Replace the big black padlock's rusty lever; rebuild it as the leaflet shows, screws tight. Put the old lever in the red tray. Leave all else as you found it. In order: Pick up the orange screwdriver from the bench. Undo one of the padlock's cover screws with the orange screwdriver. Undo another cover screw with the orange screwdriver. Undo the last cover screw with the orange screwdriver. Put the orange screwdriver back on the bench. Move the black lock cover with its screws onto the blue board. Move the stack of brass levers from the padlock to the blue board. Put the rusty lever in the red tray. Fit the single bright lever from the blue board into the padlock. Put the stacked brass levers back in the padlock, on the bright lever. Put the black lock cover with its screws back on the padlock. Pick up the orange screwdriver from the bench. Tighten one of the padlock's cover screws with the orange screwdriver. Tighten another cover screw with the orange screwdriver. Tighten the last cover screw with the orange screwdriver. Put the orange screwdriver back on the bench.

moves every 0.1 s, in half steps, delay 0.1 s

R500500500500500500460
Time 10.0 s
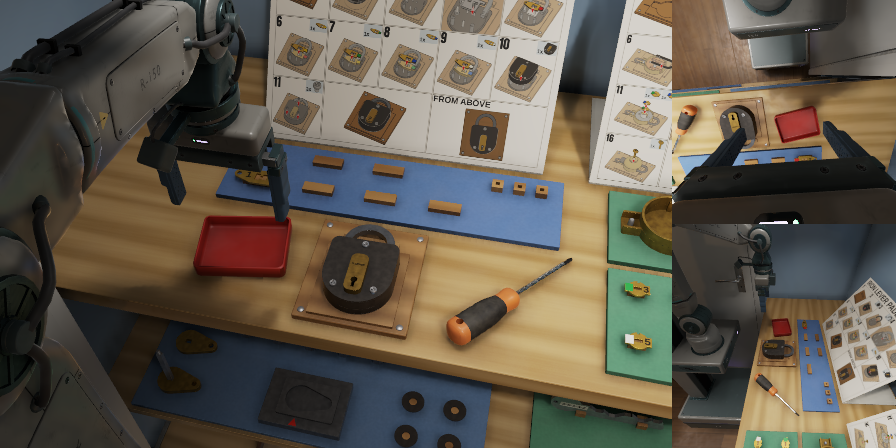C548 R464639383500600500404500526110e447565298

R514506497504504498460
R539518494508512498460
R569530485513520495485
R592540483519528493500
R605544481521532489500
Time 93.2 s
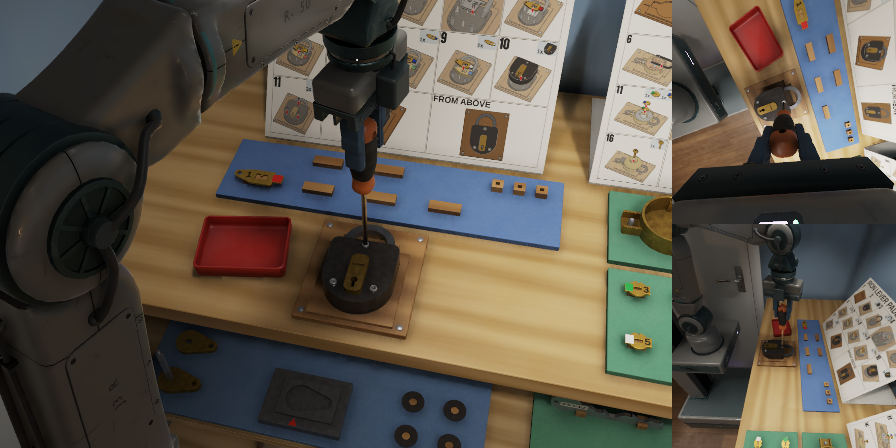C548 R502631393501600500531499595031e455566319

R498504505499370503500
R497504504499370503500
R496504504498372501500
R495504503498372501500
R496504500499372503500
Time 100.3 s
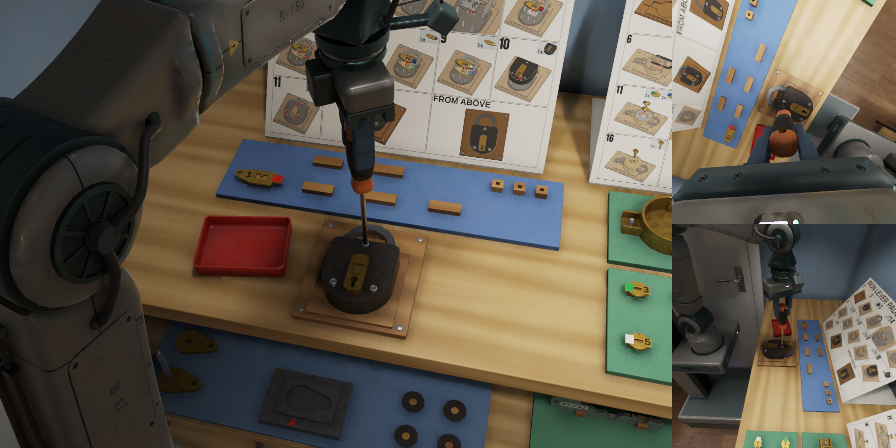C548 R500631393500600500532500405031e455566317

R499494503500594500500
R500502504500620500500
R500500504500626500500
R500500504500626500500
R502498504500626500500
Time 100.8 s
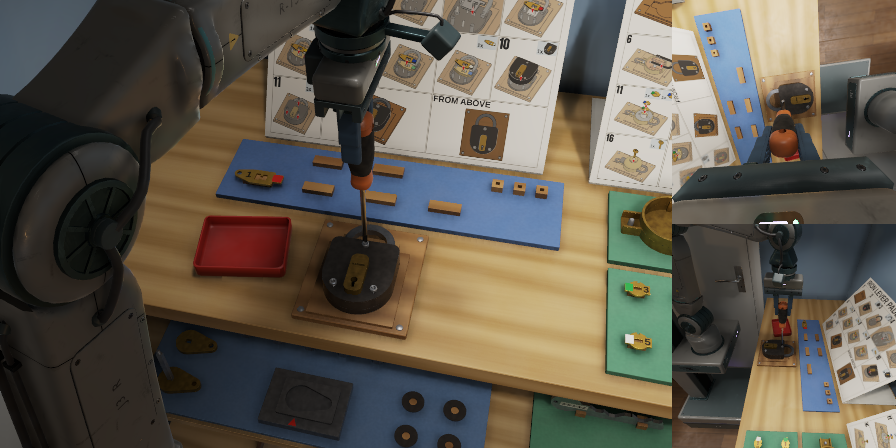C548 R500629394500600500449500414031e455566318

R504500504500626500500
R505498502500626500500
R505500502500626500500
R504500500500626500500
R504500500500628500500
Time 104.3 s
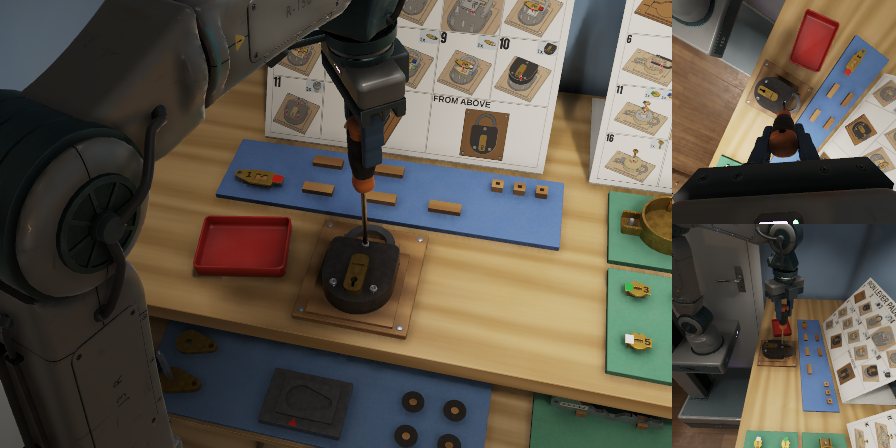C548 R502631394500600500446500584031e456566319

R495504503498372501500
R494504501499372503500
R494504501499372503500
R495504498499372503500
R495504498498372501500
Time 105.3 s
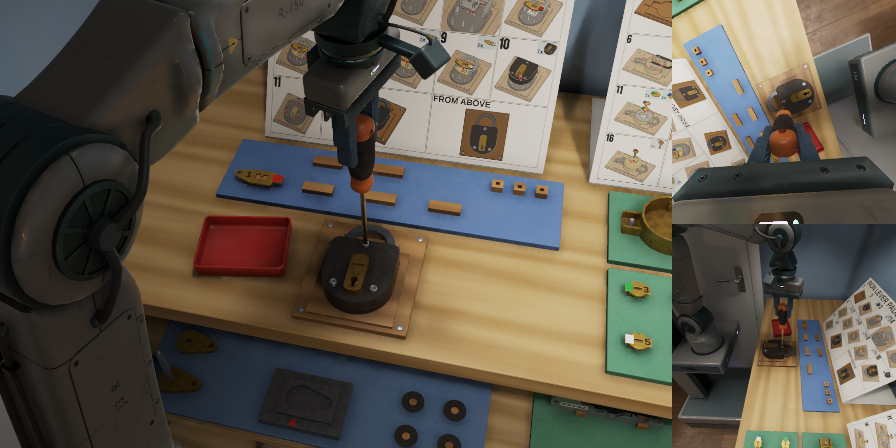C548 R500631394500600501466501406031e455566317

R500502496498380501500
R501494497498420501500
R499484498498474501500
R500486500498542501500
R499494503500594500500
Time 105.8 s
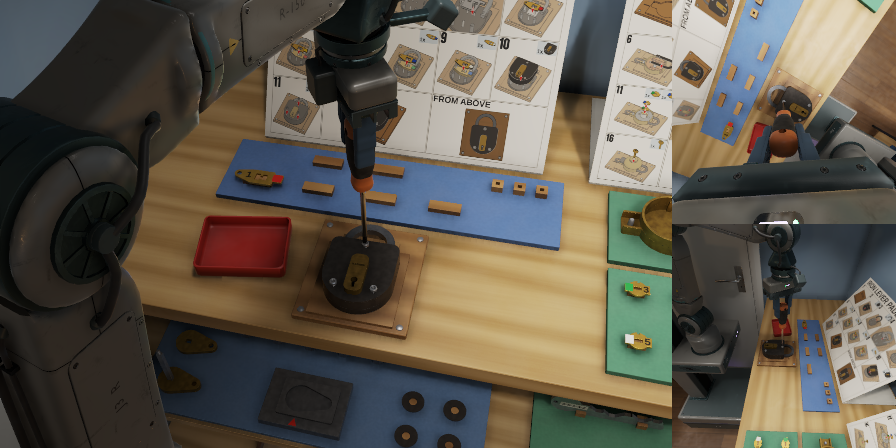C548 R500629393500600500529500404031e455566317

R500502504500620500500
R500500504499626498500
R503500505499626498500
R503500505500626500500
R504500503500626500500
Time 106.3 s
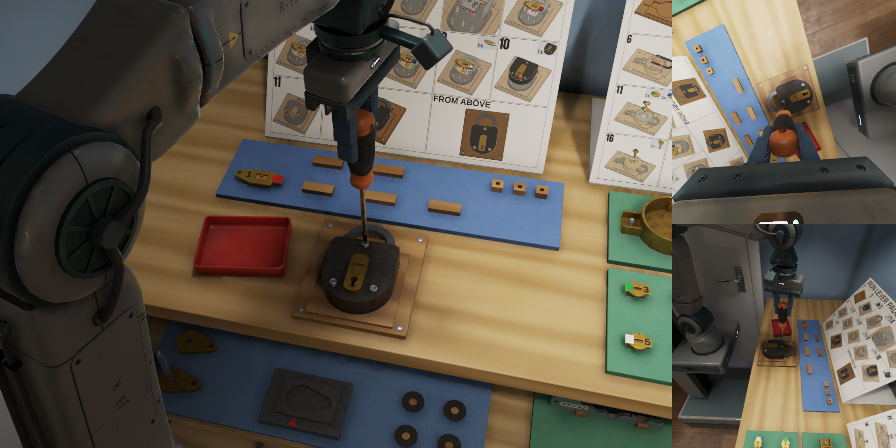C548 R500629394500600500431500427031e455566318

R503498501500626500500
R503498501500626500500
R503500501500626500500
R504500500500626500500
R506500499500626500500
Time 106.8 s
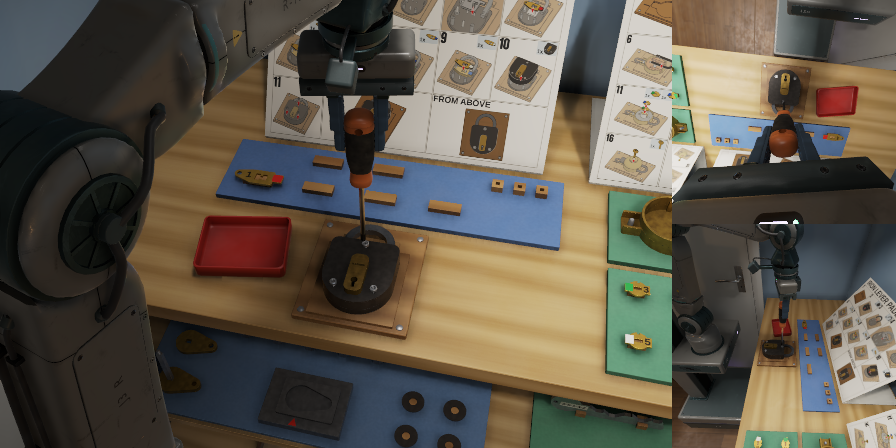C548 R501629395500600500404500529031e456566319

R505500497500628500500
R503500496500628500500
R503500496500626500500
R502498495500626500500
R500500496500626500500
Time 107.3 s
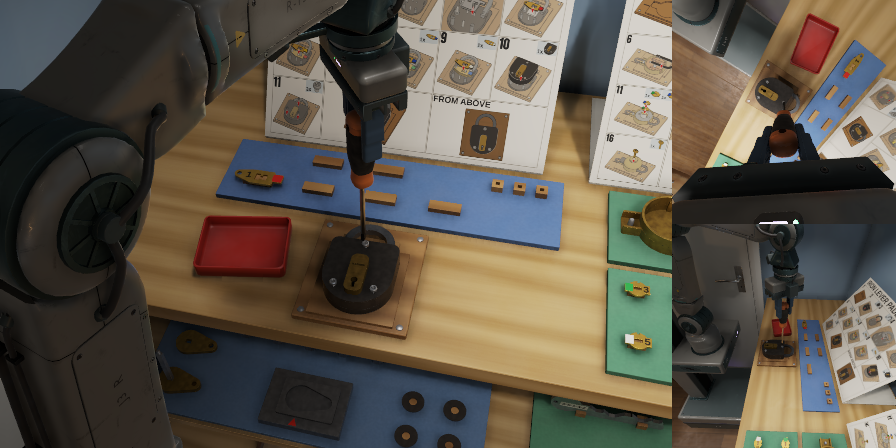C548 R502629394500600500484500599031e456566319

R500500496499626498500
R498498496499626498500
R498498496500626500500
R496500496500626500500
R496502497500618500500
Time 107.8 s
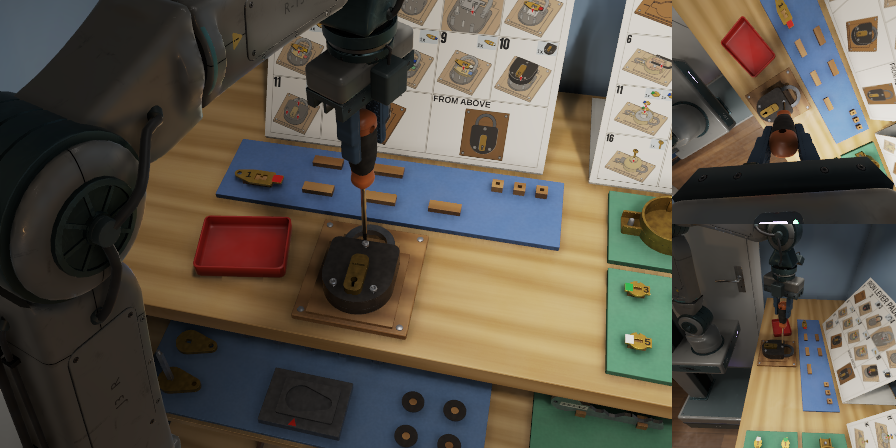C548 R502629393500600500581500559031e455566318

R497506499500578500500
R500512500500532500500
R502512499
R500508500
R500504500500500500500
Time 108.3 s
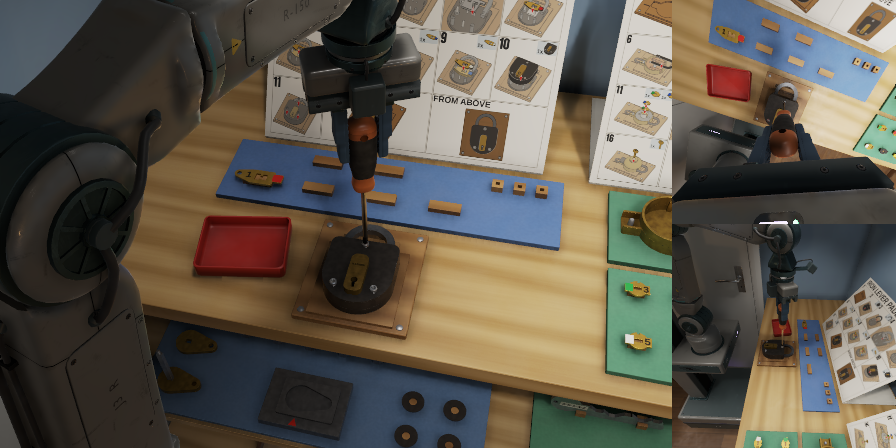C548 R502631393500600500599500517031e455566318

hold
R500504500
hold
R500504500500492500500
R501504502500450500500
R504504503500404500500
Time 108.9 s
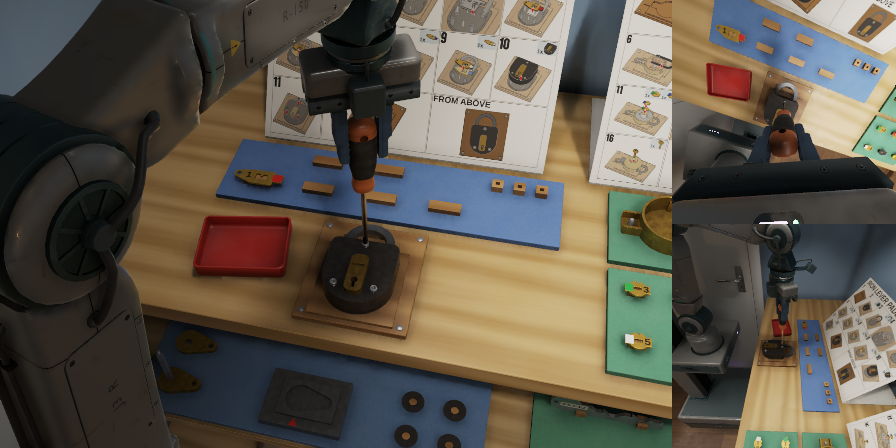C548 R502631393500600500596500528031e455566318

R504504503500378500500
R503504505500374500500
R501504506500372500500
R501504506500372500500
R500504504501370502500
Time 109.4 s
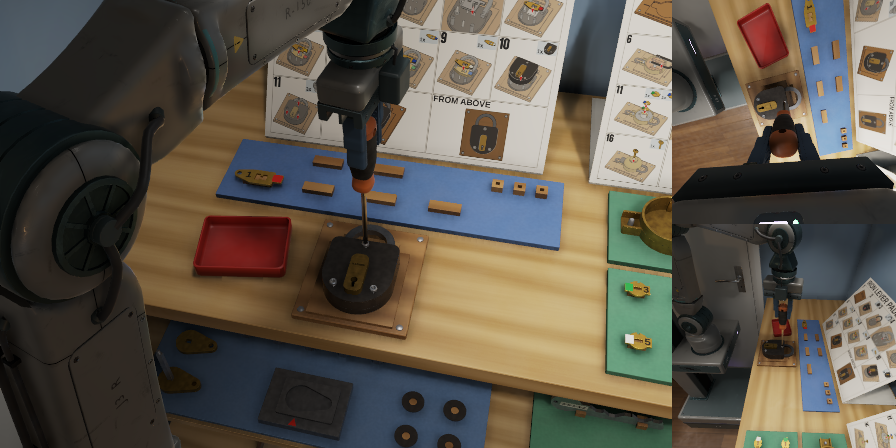C548 R502631394501600500520500598031e455566319

R498504505501370502500
R496504506499372503500
R496504504498372501500
R495504503499372503500
R494504501499372503500
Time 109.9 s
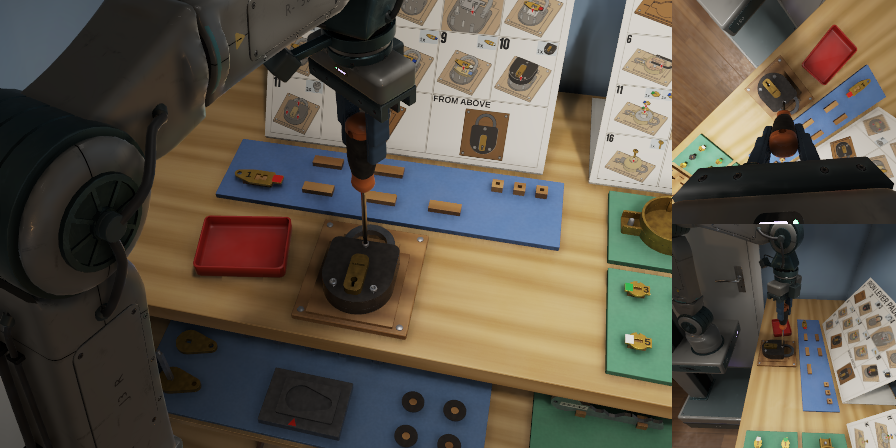C548 R502631395501600500421500562031e456566319

R494504501499372503500
R494504501499370503500
R495504498499370503500
R495504498498372501500
R494504496498372501500
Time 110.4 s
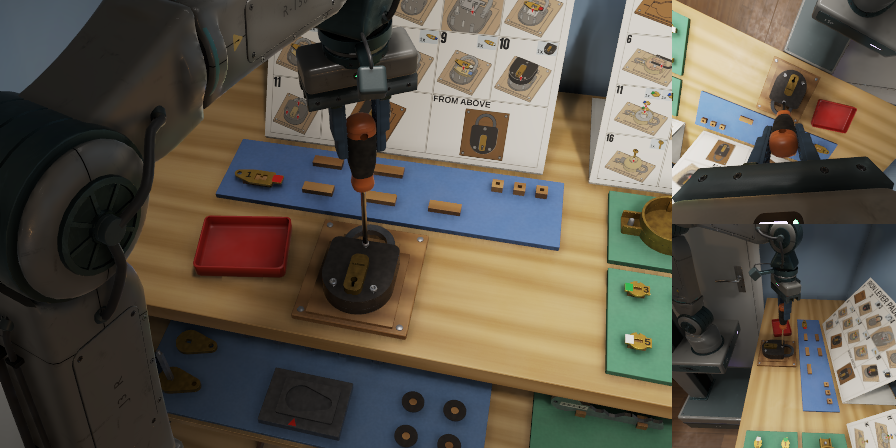C548 R501631395501600501410501457031e455566318

R496504496498372501500
R497504495498372501500
R497504495498372501500
R500504496498370501500
R500502496498378501500
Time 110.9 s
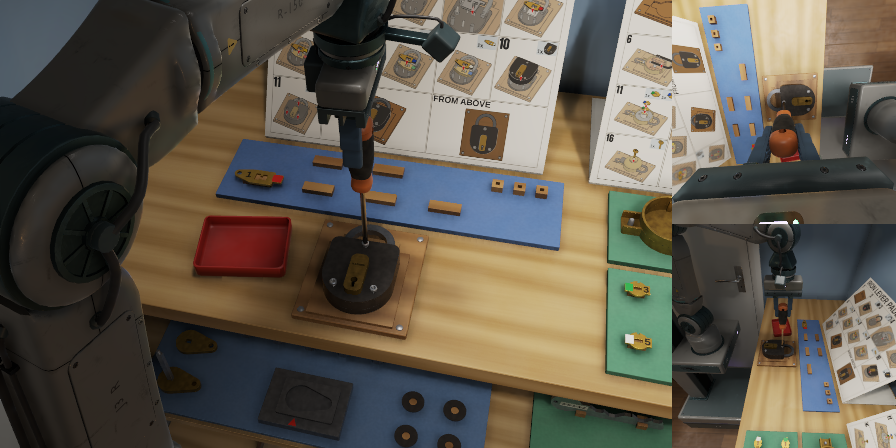C548 R500631394500600501499501400031e455566317

R501494497498420501500
R499484498498476501500
R500486500498544501500
R499494503500594500500
R500502504500620500500
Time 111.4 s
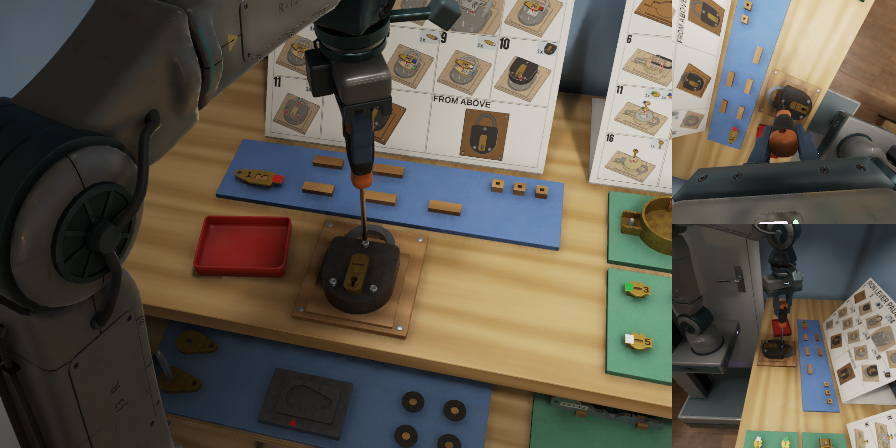C548 R500629393500600500501500400031e455566317

R500500504500626500500
R502500504500626500500
R502500504500626500500
R502500504500626500500
R504498503500626500500
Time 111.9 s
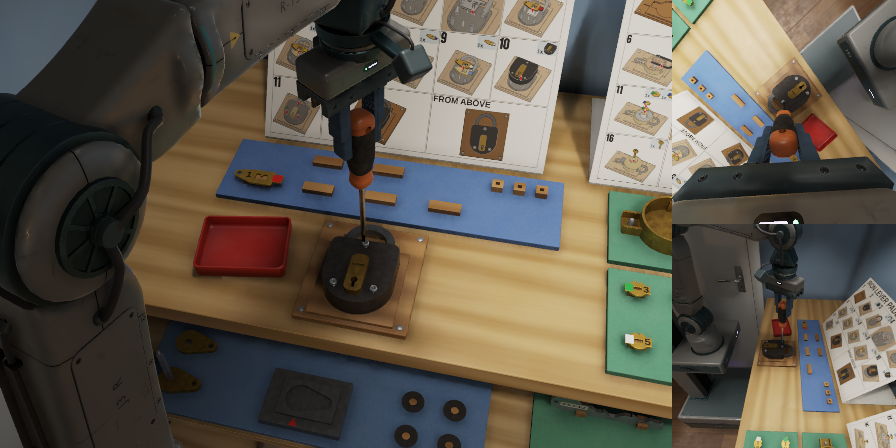C548 R500629394500600500411500454031e455566318

R505498502500626500500
R504500500500626500500
R504500500500626500500
R504500500498626501500
R505500497500626500500
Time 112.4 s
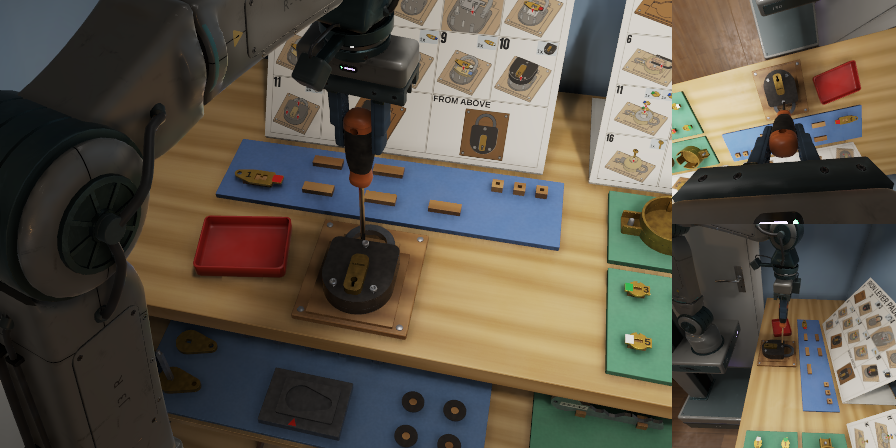C548 R502629395500600500419500559031e456566319

R503500496500626500500
R502498495500626500500
R503498496500628500500
R503500496500628500500
R500500496500626500500
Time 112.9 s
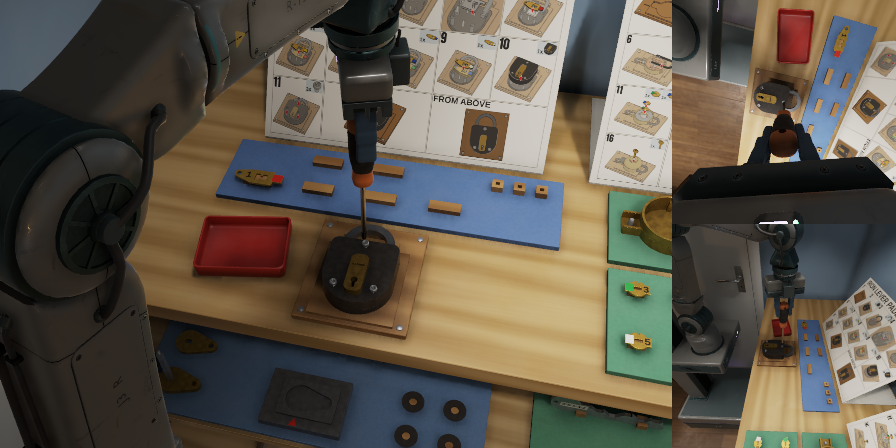C548 R502629394500600500517500598031e455566319

R497500495500626500500
R497500495500626500500
R496498497500626500500
R496500497500618500500
R497508499499578498500
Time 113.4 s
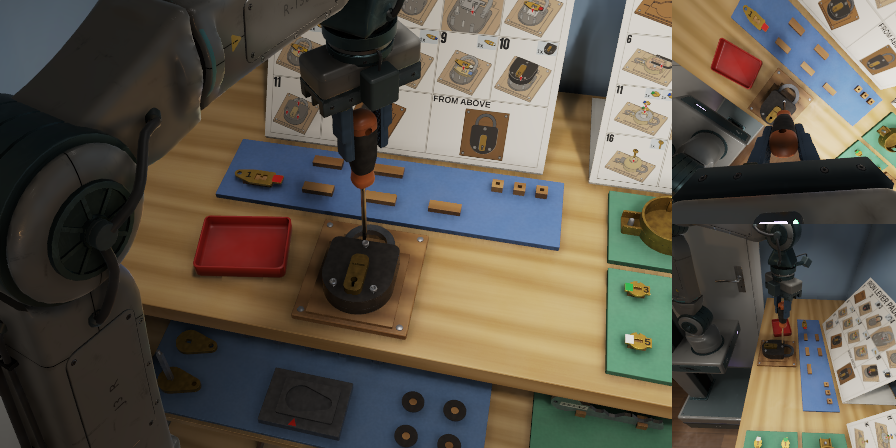C548 R502629393500600500595500530031e455566318

R499514498
R500512500500506500500
R500506500
hold
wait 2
R503504501500452500500
